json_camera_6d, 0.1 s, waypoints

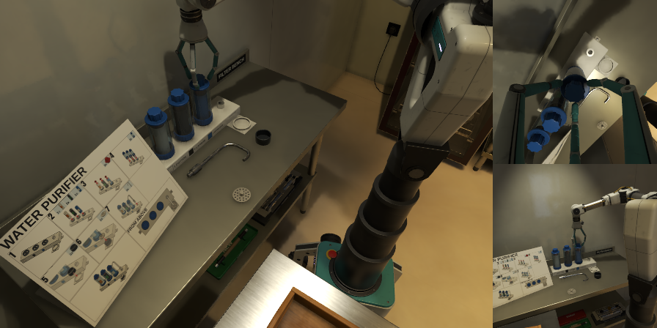R -154 -272 1147, 0 67 74, 84 40 -36, 57, tips 0 -35 199, 30 18 199, -30 18 199. Base. Camera 884, 0 -67 -74
{"arm": {"position": [-0.154, -0.272, 1.147], "rotation": [0.537, -0.624, 0.568, 0.844, 0.400, -0.358], "gripper": 0.057, "thumb": [0.000, -0.035, 0.199], "index": [0.030, 0.018, 0.199], "middle": [-0.030, 0.018, 0.199]}, "base": [0.000, 0.000, 0.000]}

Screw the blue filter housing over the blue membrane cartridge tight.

{"arm": {"position": [-0.154, -0.273, 1.146], "rotation": [0.537, -0.623, 0.568, 0.843, 0.401, -0.358], "gripper": 0.058, "thumb": [0.000, -0.036, 0.200], "index": [0.031, 0.018, 0.200], "middle": [-0.030, 0.018, 0.199]}, "base": [0.000, 0.000, 0.000]}
